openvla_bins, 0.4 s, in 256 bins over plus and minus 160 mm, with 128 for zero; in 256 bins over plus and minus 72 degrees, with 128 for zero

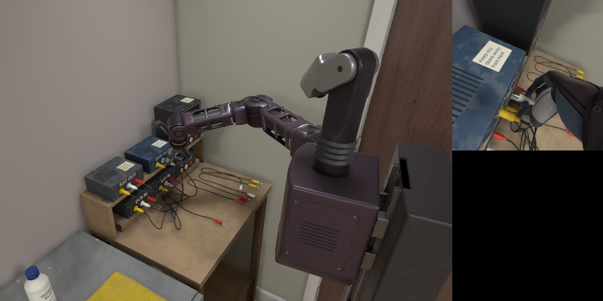R -202 53 1188, -50 80 32, 50 -3 86, 2, tips 15 28 90, 16 47 92, 5 38 52, -9 36 47, -18 35 43. Base. Camera 1619, 3 -86 -51

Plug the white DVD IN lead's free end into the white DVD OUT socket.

124 127 130 128 129 128 0 129 128 128 128 127 127 128 128 128 128 128 128 128 128 128 128 128 128
